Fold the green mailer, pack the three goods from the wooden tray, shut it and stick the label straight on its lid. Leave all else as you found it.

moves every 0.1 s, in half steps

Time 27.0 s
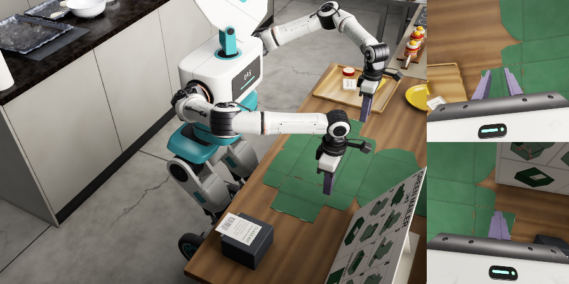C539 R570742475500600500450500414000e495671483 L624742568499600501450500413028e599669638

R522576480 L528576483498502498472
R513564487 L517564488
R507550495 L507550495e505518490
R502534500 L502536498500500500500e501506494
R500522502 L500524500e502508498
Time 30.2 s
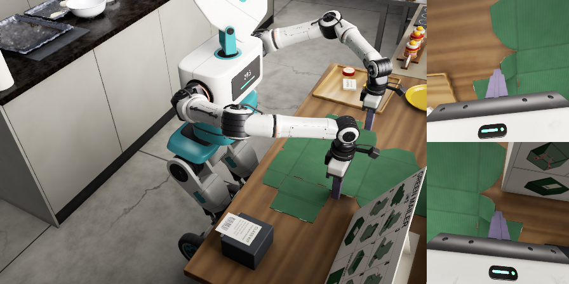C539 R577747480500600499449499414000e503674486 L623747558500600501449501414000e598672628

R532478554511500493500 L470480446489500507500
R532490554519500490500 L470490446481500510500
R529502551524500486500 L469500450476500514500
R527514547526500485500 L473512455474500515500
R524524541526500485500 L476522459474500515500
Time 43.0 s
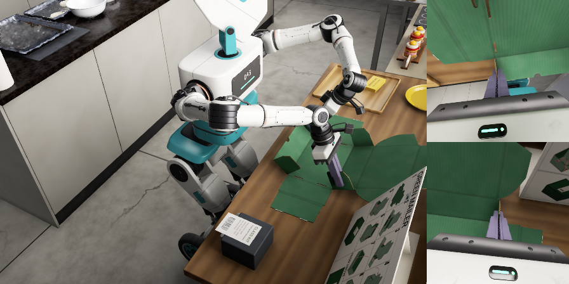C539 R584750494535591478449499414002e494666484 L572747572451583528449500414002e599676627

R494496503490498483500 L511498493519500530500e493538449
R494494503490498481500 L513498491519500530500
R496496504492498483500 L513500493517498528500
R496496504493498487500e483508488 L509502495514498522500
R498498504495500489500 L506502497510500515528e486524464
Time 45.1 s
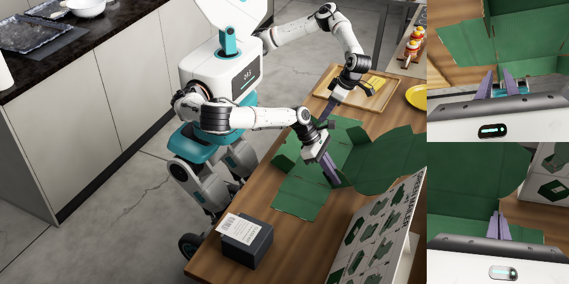C539 R583749495549582471449500414002e488666482 L584734565473595516450500414030e595664627

L562464464473500453510
L571478459478500461500
L579492454483500472500
L584502451488500479500e496504477
L580506452490500483500e497508472
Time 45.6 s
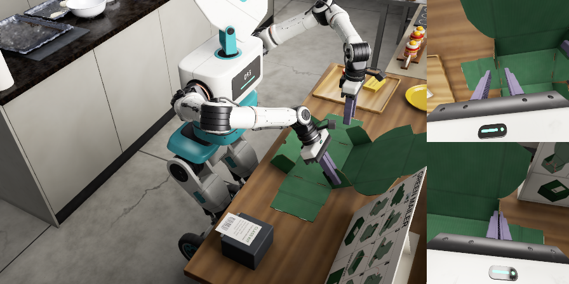C539 R583749495549582471449500414002e488665482 L605731553503600499450500413040e592658629

L560506466493500487500
L536510480495500491500
L517524490
L507538495
L504552498
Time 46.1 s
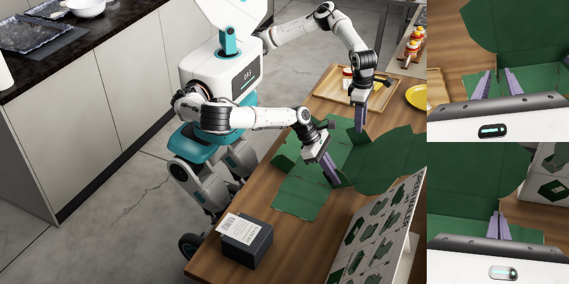C539 R583749495549582471449500414002e488665482 L613737548508600496450500414040e593662625

L504556498
L502552498
L502542498
L502528498
L502514500500500500460
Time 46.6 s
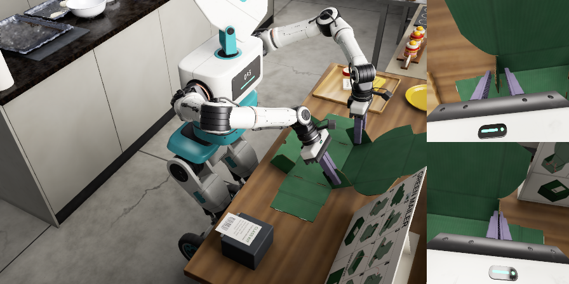C539 R583749495549582471449500414002e488665482 L614749548508600496450500413040e595668624

hold
hold
hold
L500500500
hold
R500500498498500500528
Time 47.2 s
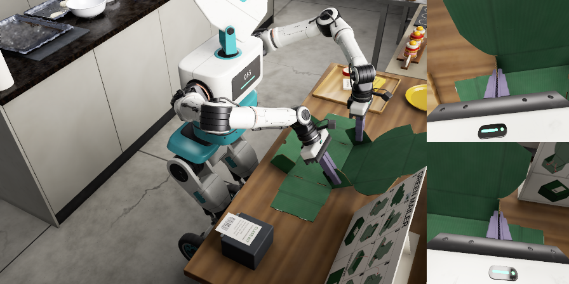C539 R583749495549582472450500414002e488666482 L613749548508600496450500414002e595668624

hold
hold
hold
R500500500
hold
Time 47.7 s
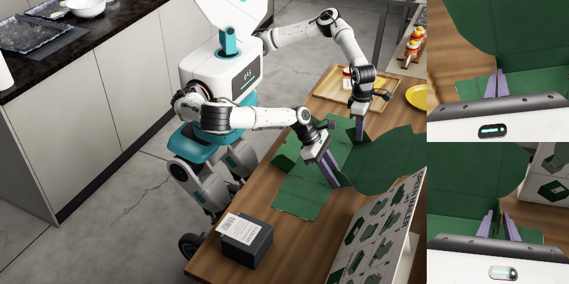C539 R583749495549582471450500414030e488665482 L614749548507600496450500413002e595668623

hold
hold
R489482509
R476460518
R461442524504504500500
R452436531512512501500
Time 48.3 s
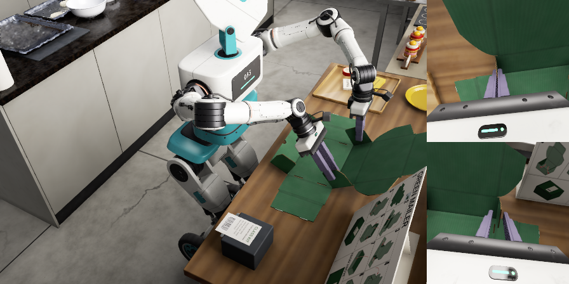C539 R578741498549582471449501414030e483662482 L613749548507600496450500414002e595668623

R450448535522524500500
R452466535532536501500
R452474535540544502500
R452478535544548503500
R452480537542548503500
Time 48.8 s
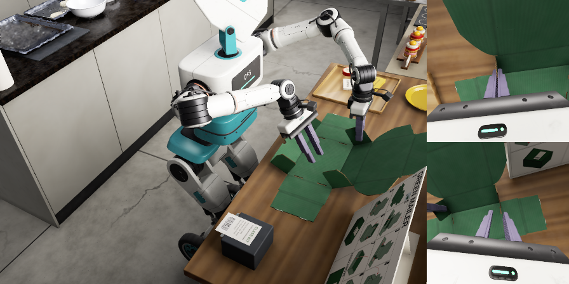C539 R564731507540590483423523441030e473659481 L613749548507600496450500414002e595668623

R452482537540548502514
R451492543538550504500e472496499
R450508549534552506500e483490504
R452522555527554509500e497486508
R449530561525556511500e507484511 Le496492500
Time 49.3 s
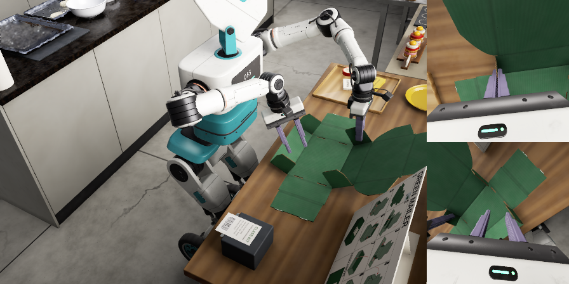C539 R550731520532595496405531494044e467657481 L613749548507600496450500414002e595668623

R449532563525558511500e509482513
R449534561525556511500e509484511
R456536554521550510500
R467538545517540508500
R485544529512524503500
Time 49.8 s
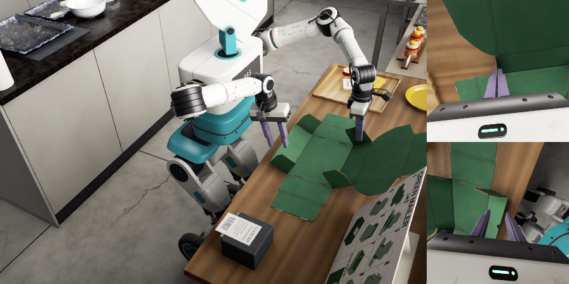C539 R538740536522597502413519545044e471653484 L613749548507600496450500414002e595667623

R501550510506510503500
R510550503
R512546501500500500500e532508503
R508534501e522504504
R504520500
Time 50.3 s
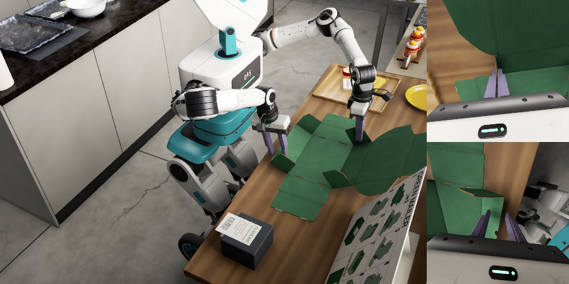C539 R540753537521598503415517550044e479656485 L613749548507600496450500414002e595667623

R502510500
hold
hold
R500498500
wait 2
R511498495 L500500500496500496500
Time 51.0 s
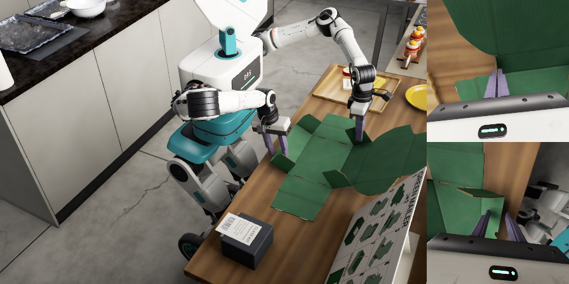C539 R540754538522598503415517550044e480656485 L613749548507600496450500414002e595667623

R519496490 L498500500495500491500
R525490489 L496498502492500485500
R528482487 L494498503490500483500
R530478485498500496500 L491498505490502483500
R534478484497500494500 L490500503490502483500
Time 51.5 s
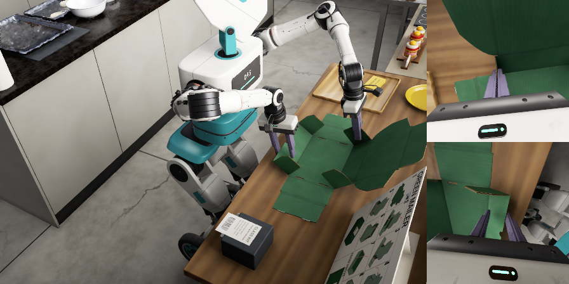C539 R546750534522597503415518549045e480657484 L613748549520597488450500413002e594662629

R534482482495500491500 L489500505492502483500
R532490483495502491460 L489500505492502483500
R519500492497502494460 L491500505494502483500
R502510502498500496460e504492504 L492500503496504485500
R496510504498500496461e502492504 L494500503497504490500
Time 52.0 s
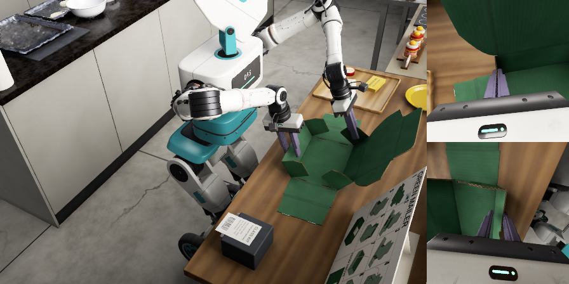C539 R551749532527596500416523549017e481656485 L611748550534592479451499413002e592657633

R498506502
L504500502
R492510501503502506500 L504502502503500494500
R494510499507504513500 L502500504499500490500
R496510498510506517500 L499500506496500483500e496494502
